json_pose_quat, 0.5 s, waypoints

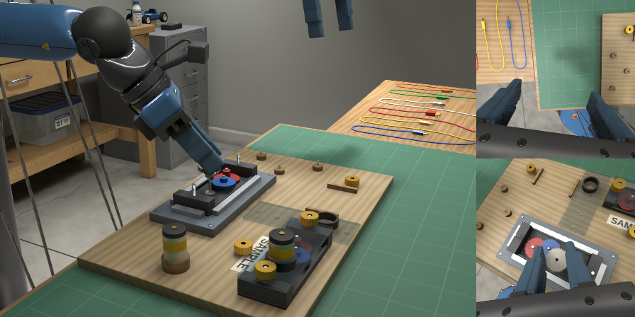R 402 -228 88, 61 13 -78, 21 -98 0, 30. L 592 110 230, 19 -11 -98, -59 -80 -3, 94. Base. Camera 501 -938 370, -8 93 -37, 100 8 0
{"right": {"position": [0.402, -0.228, 0.088], "rotation": [0.033, -0.939, -0.099, -0.327], "gripper": 0.030}, "left": {"position": [0.592, 0.110, 0.230], "rotation": [0.020, 0.944, -0.312, 0.106], "gripper": 0.094}, "base": [0.000, 0.000, 0.000]}

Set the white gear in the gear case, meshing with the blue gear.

{"right": {"position": [0.404, -0.228, 0.071], "gripper": 0.024}}
